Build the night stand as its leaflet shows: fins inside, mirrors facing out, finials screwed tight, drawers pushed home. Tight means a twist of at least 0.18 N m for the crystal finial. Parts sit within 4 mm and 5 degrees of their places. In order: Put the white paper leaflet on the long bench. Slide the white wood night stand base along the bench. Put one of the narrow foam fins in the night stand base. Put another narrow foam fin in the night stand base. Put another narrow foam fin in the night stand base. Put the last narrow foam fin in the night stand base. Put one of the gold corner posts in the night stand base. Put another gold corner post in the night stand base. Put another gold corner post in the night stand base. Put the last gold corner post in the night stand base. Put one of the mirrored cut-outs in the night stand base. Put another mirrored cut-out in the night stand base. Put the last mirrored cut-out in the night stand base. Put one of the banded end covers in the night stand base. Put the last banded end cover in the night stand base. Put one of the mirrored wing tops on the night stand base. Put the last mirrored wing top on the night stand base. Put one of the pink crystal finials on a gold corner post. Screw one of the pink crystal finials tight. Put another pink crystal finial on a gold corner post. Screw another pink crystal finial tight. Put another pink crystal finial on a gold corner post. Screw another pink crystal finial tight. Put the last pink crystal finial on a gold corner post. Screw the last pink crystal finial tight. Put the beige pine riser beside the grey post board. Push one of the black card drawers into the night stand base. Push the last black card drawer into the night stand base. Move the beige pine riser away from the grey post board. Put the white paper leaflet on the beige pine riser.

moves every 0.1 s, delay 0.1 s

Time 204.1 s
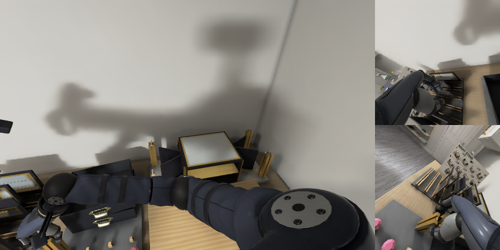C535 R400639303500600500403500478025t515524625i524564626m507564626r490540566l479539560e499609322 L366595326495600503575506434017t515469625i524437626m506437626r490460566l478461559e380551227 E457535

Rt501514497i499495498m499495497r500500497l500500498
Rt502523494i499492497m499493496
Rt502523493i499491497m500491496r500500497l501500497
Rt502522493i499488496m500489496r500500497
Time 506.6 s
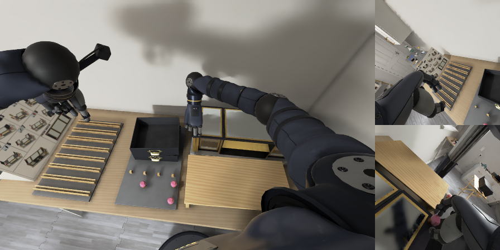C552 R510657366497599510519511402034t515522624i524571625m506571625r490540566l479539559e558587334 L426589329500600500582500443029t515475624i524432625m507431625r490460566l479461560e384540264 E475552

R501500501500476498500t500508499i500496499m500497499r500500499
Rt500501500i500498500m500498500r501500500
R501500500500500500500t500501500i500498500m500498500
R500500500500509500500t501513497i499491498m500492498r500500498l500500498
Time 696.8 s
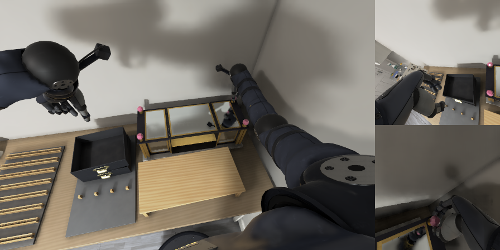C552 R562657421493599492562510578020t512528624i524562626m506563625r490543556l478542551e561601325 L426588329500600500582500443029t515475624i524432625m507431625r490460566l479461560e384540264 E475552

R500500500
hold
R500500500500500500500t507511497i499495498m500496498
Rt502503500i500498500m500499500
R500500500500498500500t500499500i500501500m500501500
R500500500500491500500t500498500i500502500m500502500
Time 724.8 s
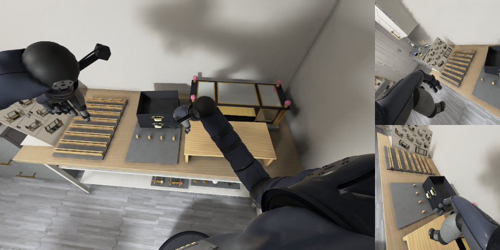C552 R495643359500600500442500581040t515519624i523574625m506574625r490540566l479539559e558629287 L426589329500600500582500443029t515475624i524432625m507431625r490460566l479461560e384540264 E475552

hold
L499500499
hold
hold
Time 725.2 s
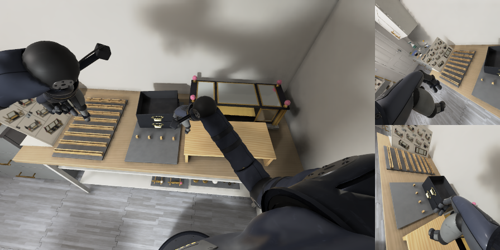C552 R495643359500600500442500581040t515519624i523574625m506574625r490540566l479539559e558629287 L426589329500600500582500443029t515475624i524432625m507431625r490460566l479461560e384540264 E475552

hold
R502500500498495498500t500501500i500499500
R504500499495489496500t500507499i500497499m500497499r500500499
R509500497493482493500t500503500i500497500m501497500r500500501
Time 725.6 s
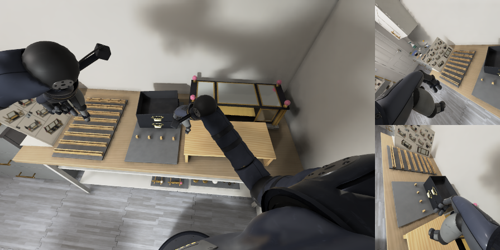C552 R495643359503600497436505576038t515521624i523573625m506574625r490540566l479539559e559628290 L426588329500600500582500443029t515475624i524432625m507431625r490460566l479461560e384540264 E475552

R514501495491476490500t500506499i500497499r500500499
R519501493490471487500t500499501i500499501m500499501r500500501
R522502491490468485500
R523503489492467484500
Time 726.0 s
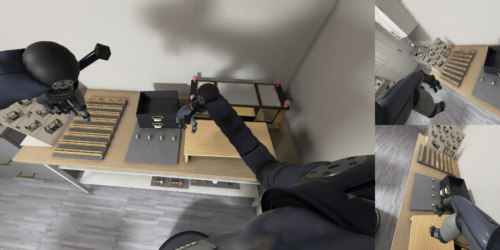C552 R504644355525596489414527543033t515523625i523571626m506571626r490540566l479539559e565621301 L426589329500600500582500443029t515475624i524432625m507431625r490460566l479461560e384540264 E475552

R523504488494468483500t500499500
R524505487496468482500e517481520
R525505486498467482500r500500499e527472524
R526507485500468482500e531468523
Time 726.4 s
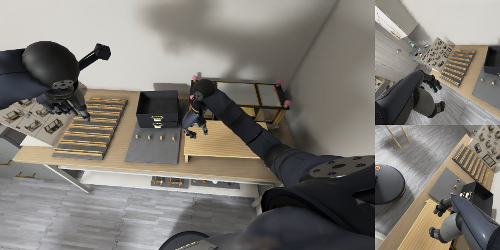C552 R515645350552585503415552497034t515522625i523571626m506571626r490540566l479539559e573612311 L426589329500600500582500443029t515475624i524432625m507431625r490460566l479461560e384540264 E475552

R527509485503468482500e525476513
R528510484505468482500
R528510483507468483500
R528512483509468485500
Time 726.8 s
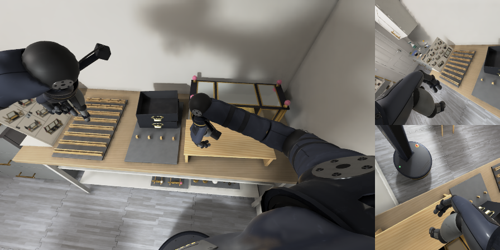C552 R527649345563568537441574466034t515522625i523571626m506571626r490540566l479539559e583605313 L426589329500600500582500443029t515475624i524432625m507431625r490460566l479461560e384540264 E475552

R529514483511468486500
R530515484513468487500
R531517485514467489500
R532520485515467491500e538482478
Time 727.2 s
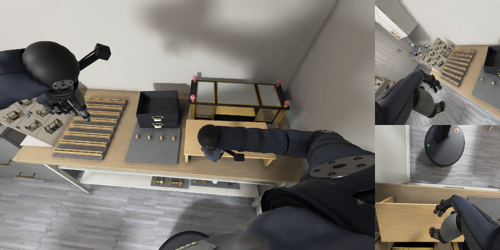C552 R540655340547546576475589462034t515522625i523571626m506571626r490540566l479539559e597599308 L426589329500600500582500443029t515475624i524432625m507431625r490460566l479461560e384540264 E475552

R532522485516468493500e537480475
R531526486518468495500
R530530488518468497500
R528538490518468499500
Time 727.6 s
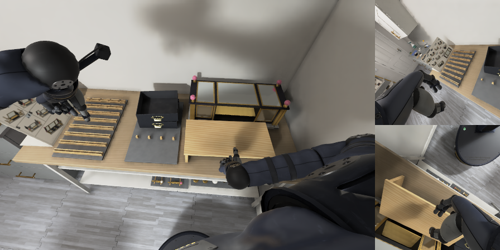C552 R552665335507520598498598480034t515522625i523571626m506571626r490540566l479539559e611590298 L426588329500600500582500443029t515475624i524432625m507431625r490460566l479461560e384540264 E475552

R524545493517470501500
R516545499512476502500
R506539507507484502500
R499523515504492501500
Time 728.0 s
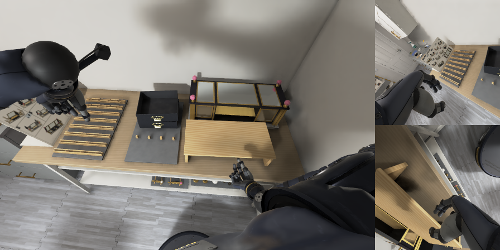C552 R557680334474502597500600498034t515522625i523571626m506571626r490540566l479539559e613591293 L426588329500600500582500443029t515475624i524432625m507431625r490460566l479461560e383540264 E475552

R495508518
R496500513
hold
hold
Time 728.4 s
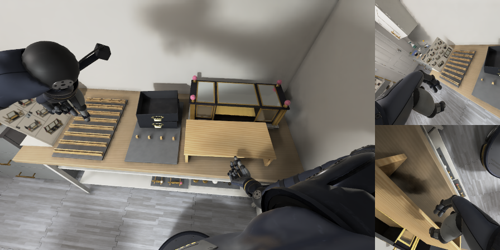C552 R556684339470500595500600500034t515522625i523571626m506571626r490540566l479539559e611594293 L426589329500600500582500443029t515475624i524432625m507431625r490460566l479461560e384540264 E475552

hold
R499500507
R497500515
R495500521
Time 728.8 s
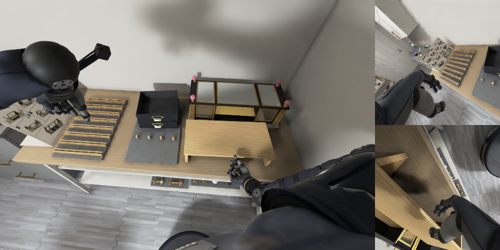C552 R555684343470500595500600500034t515522625i523571626m506571626r490540566l479539559e610594295 L426588329500600500582500443029t515475624i524432625m507431625r490460566l479461560e384540264 E475552

R495501523499500500500
R495500523
R494500520
R494500517
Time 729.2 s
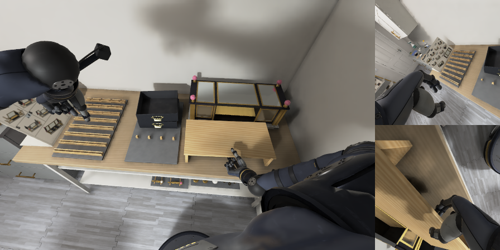C552 R553684352470500595500600500034t515522625i523571626m506571626r490540566l479539559e609595297 L426589329500600500582500443029t515475624i524432625m507431625r490460566l479461560e384540264 E475552

R496500515
R497500509
Rr500500501
hold
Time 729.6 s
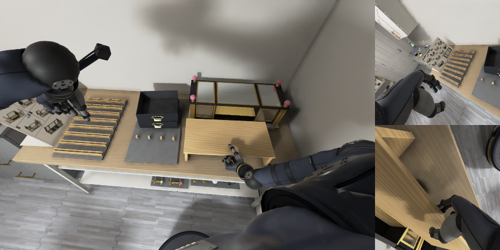C552 R552684356470500595500600499034t515522625i523571626m506571626r490540565l479539559e608595298 L426588329500600500582500443029t515475624i524432625m507431625r490460566l479461560e384540264 E475552

R500499501t500505500i500494500m500495500
Rt500506500i500493500
Rt500506500i500493500m500494500
Rt500505500i500493500m500494500
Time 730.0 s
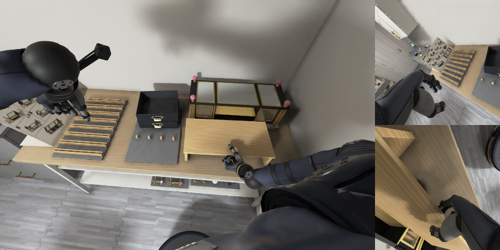C552 R552684356470500595500600499023t515528625i523564626m506566626r490540566l479539559e608595298 L426588329500600500582500443029t515475624i524432625m507431625r490460566l479461560e384540264 E475552

Rt500505500i500493500m500494500
Rt500505500i500492500m500494500
Rt500505500i500492499m500494500
Rt500505500i500493499m500494500
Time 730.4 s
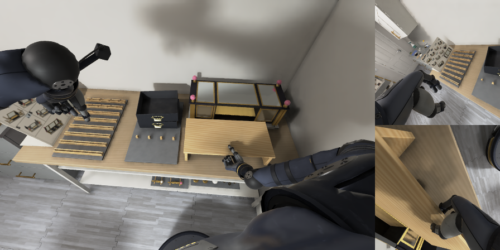C552 R552684356470500595500600500010t515533625i524557626m506559626r490540566l479539559e608595298 L426588329500600500582500443029t515475624i524432625m507431625r490460566l479461560e384540264 E475552

Rt500501500i500497499m500494500
Rt500503499i499496499m500499499
Rt501515495i498491496m500494496r500500499l500500499
Rt503526489i497485494m499489493r500500497l500500497
Rt504533484i495481491m499485491
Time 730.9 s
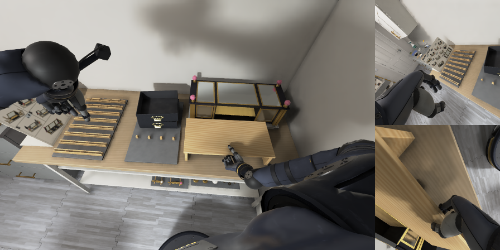C552 R552684356470500595500600499005t515535624i525555626m506555625r490540564l479539558e608595298 L426589329500600500582500443029t515475624i524432625m507431625r490460566l479461560e384540264 E475552

Rt504532485m499485492r500500497l501500497
Ri492482492r500500497
Rm496487493r500500497l501501498
Rr500500497l500500498
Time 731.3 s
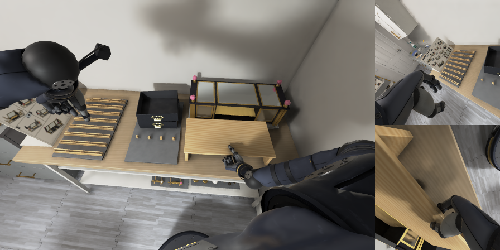C552 R552684356470501595499600499004t518535624i530554626m509554625r490540561l479540555e608595298 L426589329500600500582500443029t515475624i524432625m507431625r490460566l479461560e384540264 E475552

hold
Rr500501497l500500498
R500498500503500500500
R500494500508500502500i490481491l500501498e498504499
R499486495513500503500
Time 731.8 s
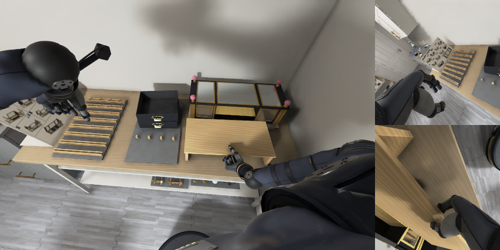C552 R552684356470499595499600501004t518535624i529554626m509555625r491540557l479540552e608596298 L426589329500600500582500443029t515475624i524432625m507431625r490460566l479461560e384540264 E475552

R498476486516500504500r499501499l500501499
R498472471513500504500
R497472455508500502500
R497477443t503533484m496487494r500502499l500501500
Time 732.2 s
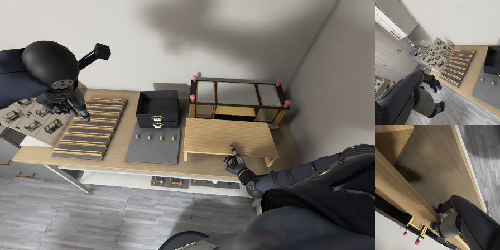C552 R551674347471480593493598519005t517535625i525555626m509555624r490541556l478541551e610595293 L426588329500600499582500443029t515475624i524432625m507431625r490460566l479461560e384540263 E475552

R497483438
R487488449
R468492468
R451495488e478530495
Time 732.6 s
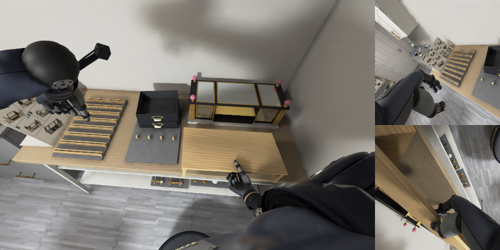C552 R547668324471480593494598519005t517535625i525555626m507555625r490543556l478542551e611598288 L426588329500600500582500443029t515475624i524432625m507431625r490460566l479461560e383540264 E475552

R441498499e469535499
R436499504
R435499504
R436498503
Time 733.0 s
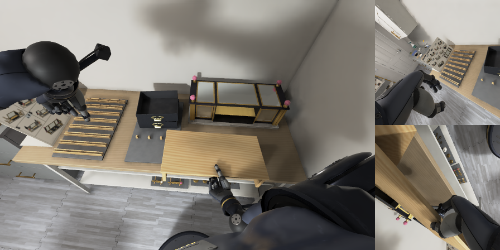C552 R526667323471479593494598520005t517535625i524555626m507555625r490543556l478542551e601610287 L426589329500600499582500443029t515475624i524432625m507431625r490460566l479461560e384540264 E475552

R437498503
R437499503
R437499503e448524500
R437498503e445519501
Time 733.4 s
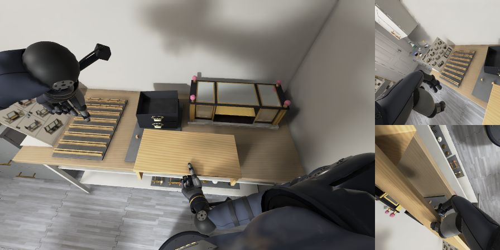C552 R495668325471479593494598520005t517535625i524555626m507555625r490543556l478542551e575626285 L426589329500600500582500443029t515475624i524432625m507431625r490460566l479461560e384540264 E475552

R437498504
R437498503
R437498503
R445502505
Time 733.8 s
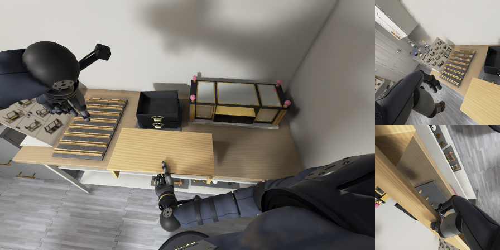C552 R471668326471479593494598520005t517535625i524555626m507555625r490543556l478542551e557630284 L426589329500600499582500443029t515475624i524432625m507431625r490460566l479461560e384540264 E475552

R460510508
R478516510
R493518511
R501514508t503533484i495480491m498488494
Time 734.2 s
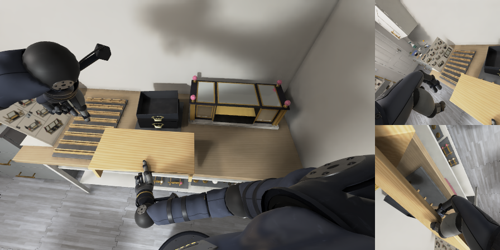C552 R453673330471479593494598521005t517535625i524555626m507555625r490543556l478542551e537630283 L426589329500600500582500443029t515475624i524432625m507431625r490460566l479461560e384540264 E475552

R503506504
hold
hold
R500499499
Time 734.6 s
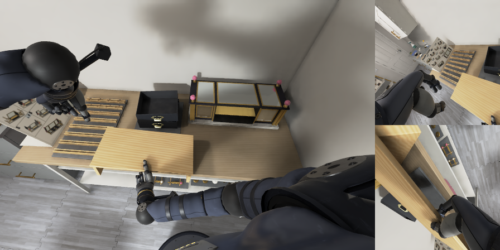C552 R453676332471479593494598520005t516535624i521556626m506555625r490543556l478542551e537630284 L426589329500600500582500443029t515475624i524432625m507431625r490460566l479461560e384540264 E475552

R500501500503500499500
R501506503504501497500
R503509505505501494500t502533484m499489495
R503511506506501493500
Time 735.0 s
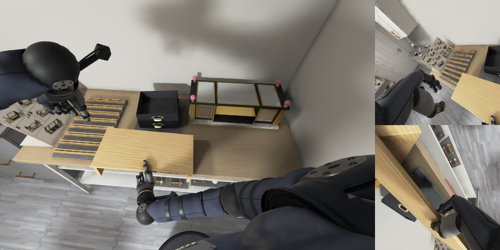C552 R453678333471477593497597523005t516535624i521556626m506555625r490543556l478542551e534630283 L426589329500600500582500443029t515475624i524432625m507431625r490460566l479461560e384540264 E475552

R502511505504501494500
R502510503501501495500
R501508501499501497500
R501507500497501498500
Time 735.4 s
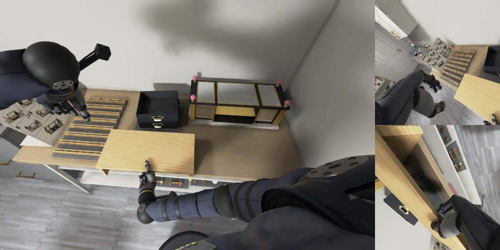C552 R454683335470478593506597525005t516535624i521556626m506555625r490543556l478542551e530629282 L426589329500600499582500443029t515475624i524432625m507431625r490460566l479461560e384540264 E475552

R500504500
R500502500499500500500t501532484
hold
hold
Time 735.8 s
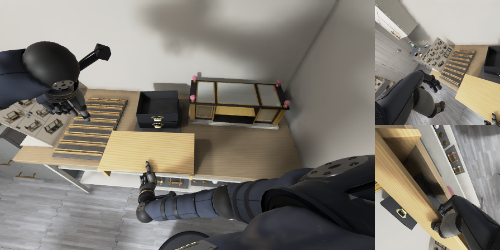C552 R454685335470481594507597522005t516535624i521556626m506554625r490543556l478542551e529629282 L426589329500600500582500443029t515475624i524432625m507431625r490460566l479461560e384540264 E475552

hold
R500501499500500499500t500518494i500489496m499495498
Rt500501500i500501500m500501500
R500501499500500500500t500499500i499502500m500502500
Rt500498499i499503500m500503500
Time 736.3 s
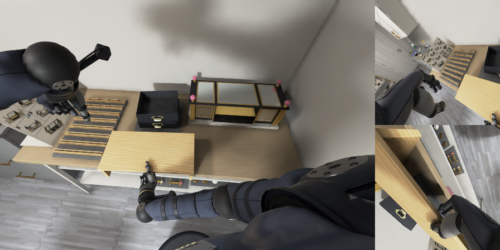C552 R454685335470482594508597521009t516532625i521557626m506555625r490543556l478542551e530629282 L426589329500600500582500443029t515475624i524432625m507431625r490460566l479461560e384541264 E475552

Rt500498499i499504500m500504500
Rt500494499i500509499m500508500r500499502l500499501
Rt499490500i501512500m500512501r500496503l501498505
Rt499493500i502509500r500498506l500499503
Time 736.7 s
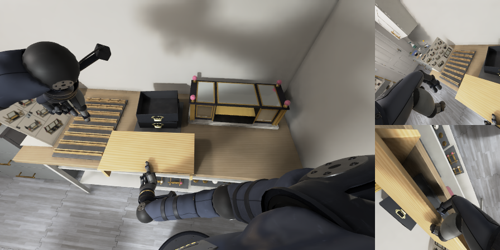C552 R454685335470482594508597522024t515526624i521565626m506563625r490541558l478541553e530629282 L426589329500600500582500443029t515475624i524432625m507431625r490460566l479461560e384541264 E475552

Rt500498500r500499504l501498504
Rt500501500i502500499m500502500r500500503l501498503
R501499498497500499500r500500502l501499503
R502499495493501498500r500500502
